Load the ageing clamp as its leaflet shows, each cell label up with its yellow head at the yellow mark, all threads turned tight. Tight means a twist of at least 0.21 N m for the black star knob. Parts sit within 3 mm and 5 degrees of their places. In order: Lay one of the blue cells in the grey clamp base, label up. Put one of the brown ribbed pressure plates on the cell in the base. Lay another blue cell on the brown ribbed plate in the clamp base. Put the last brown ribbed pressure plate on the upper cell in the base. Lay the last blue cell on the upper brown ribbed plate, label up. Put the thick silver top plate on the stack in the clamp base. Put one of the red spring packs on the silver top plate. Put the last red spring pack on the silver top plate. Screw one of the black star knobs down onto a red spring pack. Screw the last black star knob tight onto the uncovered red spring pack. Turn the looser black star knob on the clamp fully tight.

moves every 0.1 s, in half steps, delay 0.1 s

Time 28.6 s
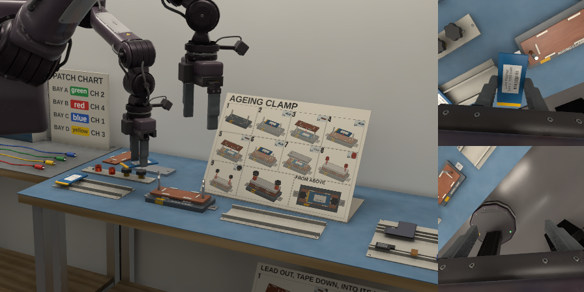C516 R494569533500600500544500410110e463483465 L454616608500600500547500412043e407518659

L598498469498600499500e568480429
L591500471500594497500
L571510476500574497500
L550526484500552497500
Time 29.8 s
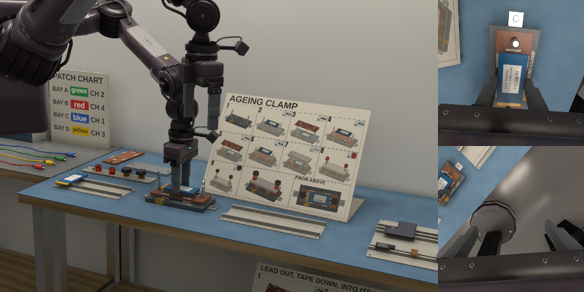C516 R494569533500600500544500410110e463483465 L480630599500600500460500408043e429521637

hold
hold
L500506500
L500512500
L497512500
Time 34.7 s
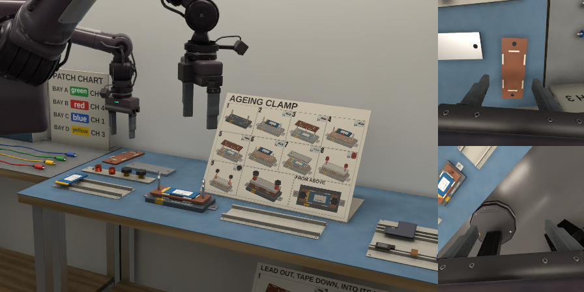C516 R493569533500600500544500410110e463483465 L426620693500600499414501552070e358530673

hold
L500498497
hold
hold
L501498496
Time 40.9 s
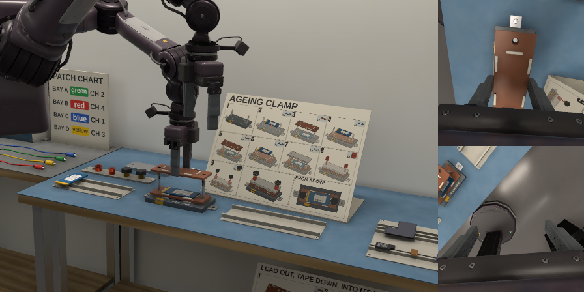C516 R494569533500600500544500410110e463484465 L480619600500600500538500592055e426520641

L496512502
L497508500
L496504502
hold
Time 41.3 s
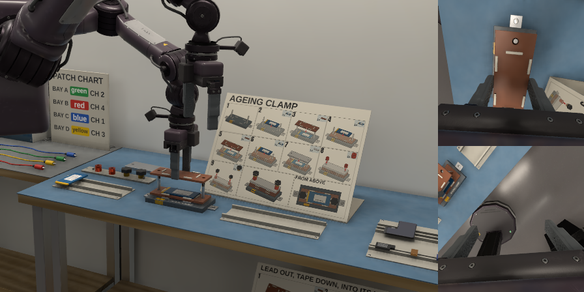C516 R494569533500600500544500410110e463484465 L480621599500600500539500592055e427521641

hold
hold
L499510502
L499520502
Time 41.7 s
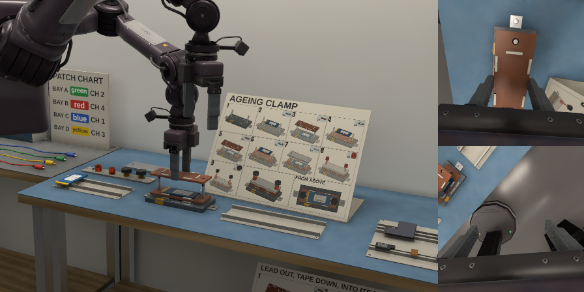C516 R494569533500600500544500410110e463484465 L480622600500600500539500592055e427521641

L497526500
L499526502
L497526500
L496530502
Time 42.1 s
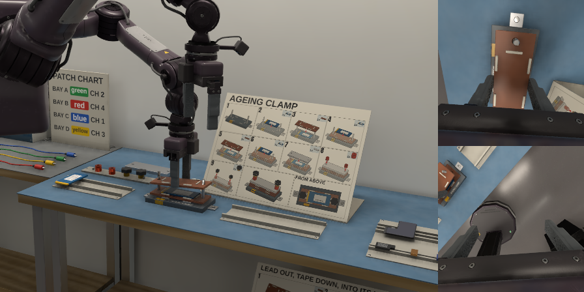C516 R493569533500600500544500410110e463483465 L480627599501600499539500592056e427524641

L499528502502500501500
L499518502
hold
L496504502
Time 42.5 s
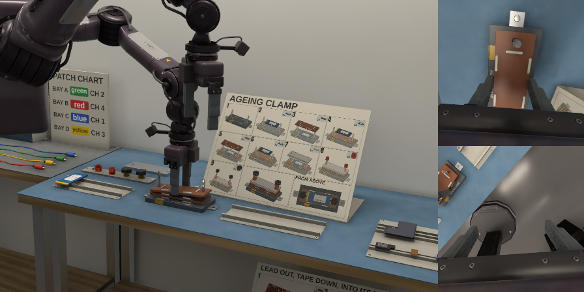C516 R494569533500600500544500410110e463483465 L480632599499600500539500592055e429527639

hold
hold
L499498502500500500500
hold
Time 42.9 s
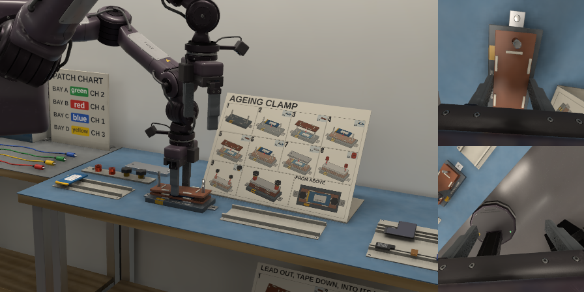C516 R494569533500600500544500410110e463483465 L480632599499600500539500592055e429528640

hold
hold
L497498500498500499511
hold
hold
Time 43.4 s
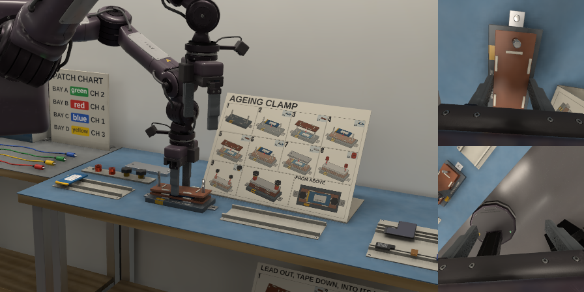C516 R494569533500600500544500410110e463483465 L480632600499600500539500592055e429528640

hold
hold
hold
L497492500
L497472500
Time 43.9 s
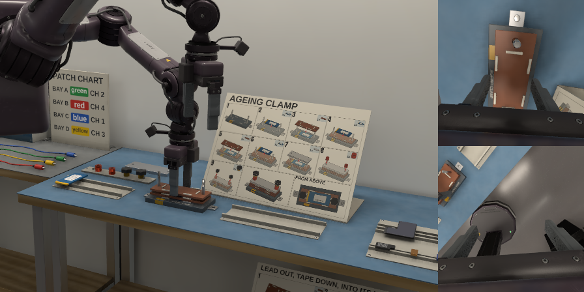C516 R494569533500600500544500410110e463484465 L480632599500600500539500592066e428528640

L496450502
L495432503501502498500
L487432513501516498489
L465454533500546500500e470456527
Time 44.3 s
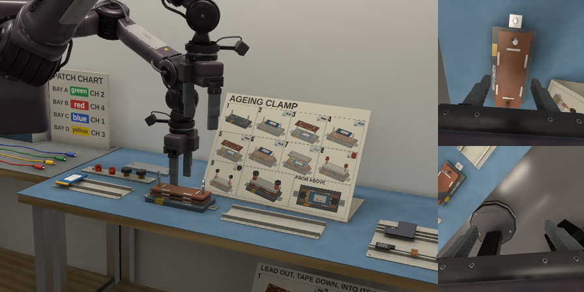C516 R494569533500600500544500410110e463484465 L480622600500600500540500592066e427522642

L446478554500572500500
L435490563499584502500
L433496566499588502500
L433500566500590500500e440472542
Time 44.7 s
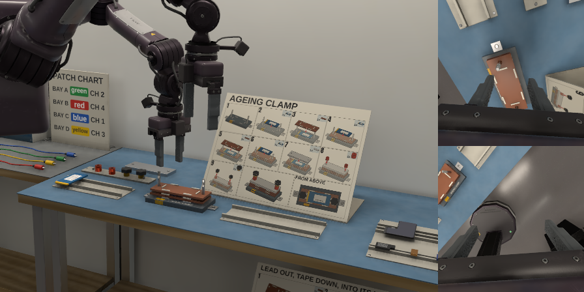C516 R494569533500600500544500410110e463484465 L470615610500600500578500563055e417514651

L434498565500590500500
L432490564500590500500e430488541
L434486562502588501500e426500543
L441486560503582500500e425514542
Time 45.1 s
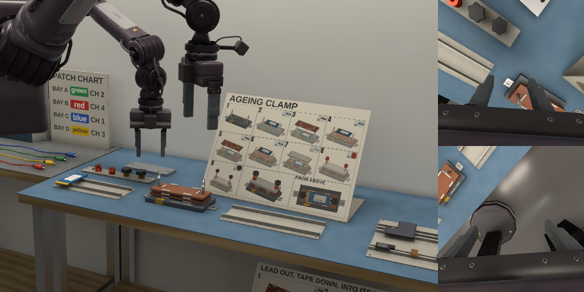C516 R494569533500600500544500410110e463484465 L456615624500600499600500500055e401509661

L450488552500570500500
L462490536500550500500
L477492522502532501500
L488496508502516501500
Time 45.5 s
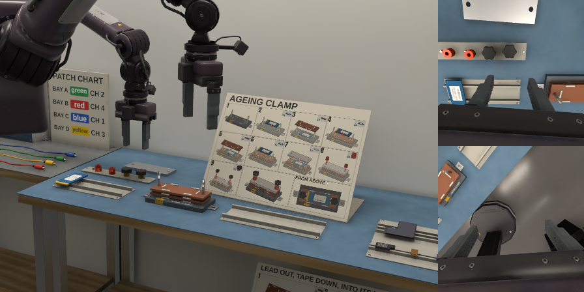C516 R493569533500600500544500410110e463484465 L445612636500600500587499450055e386510668

hold
hold
hold
hold
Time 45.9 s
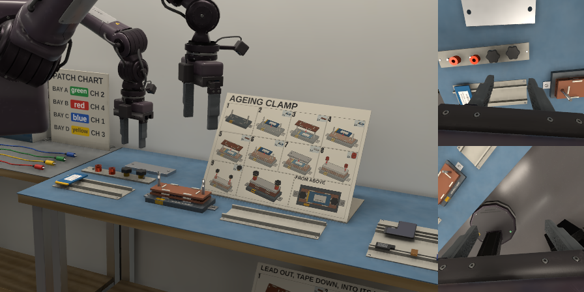C516 R494569533500600500544500410110e463484465 L444612637500600500583500444055e385510668

hold
B500495506
B501484519
B502472536
B504461549
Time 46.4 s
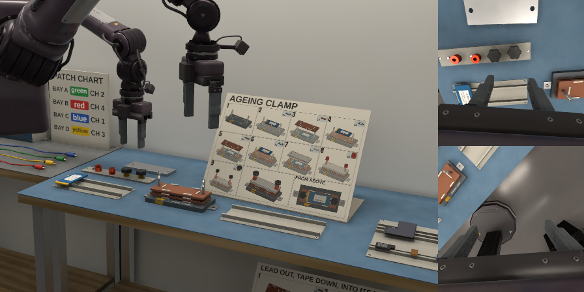C516 R494569534500600500547500411110e466484465 L442612637500600500584500446055e383510666

B505452559
B506446566
B506444569
B506446568
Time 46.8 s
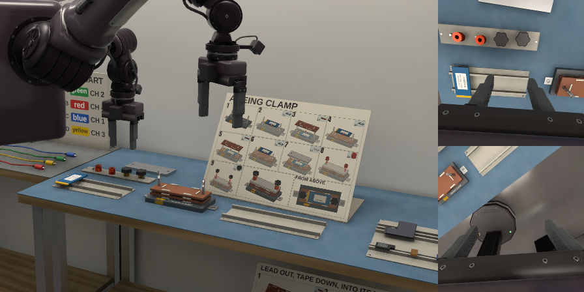C516 R506569538500600500561500421110e489484465 L436612629500600500592500462055e373510648

B505451563
B504458553
B503468541
B502480526
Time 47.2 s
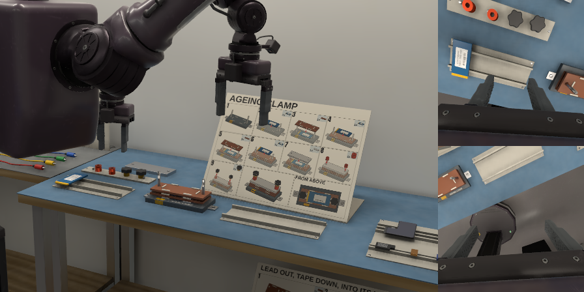C516 R517569544500600500575500434110e514484470 L431612621500600500598500480055e364510628

B501492511
L493500502
hold
hold
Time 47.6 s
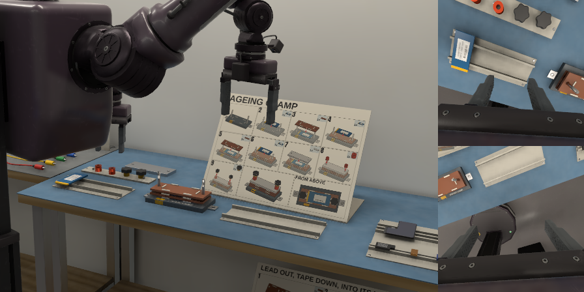C516 R519569547500600500578500438110e520483473 L430612620500600500599500485055e363510623

hold
hold
hold
hold
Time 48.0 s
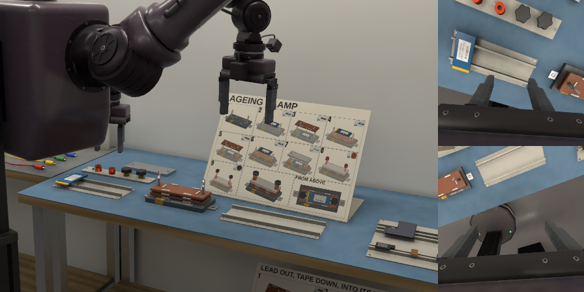C516 R518569547500600500578500438110e520484473 L429612620500600500599500485055e363510623

hold
R505514491500494500500 L479504504500506500500e480516502
R515534484500486500500 L457510511500512500500e454530499
R525554476500478500500 L432518520500516500500e432530491
